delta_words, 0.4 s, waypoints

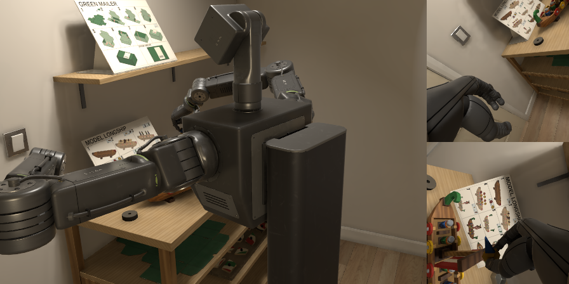R -138 439 1556, 9 91 41, -98 0 21, 5, tips 14 27 105, 14 51 106, 5 38 54, -9 36 48, -18 35 44. L -410 479 922, -1 100 0, 51 0 -86, 27, tips 12 -19 104, 20 -59 105, 6 -59 105, -8 -34 55, -18 -33 50. Base. Camera 1574, -1 30 95, 100 4 0

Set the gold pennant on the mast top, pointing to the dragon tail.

R left 28 down 4 away 46 tipaway 1 cw 31 close 5t501508498i501491497m500500500r500499501l500500500 L right 0 open 1t500500500i500500500m500500500r500500500l500500500 B500500500
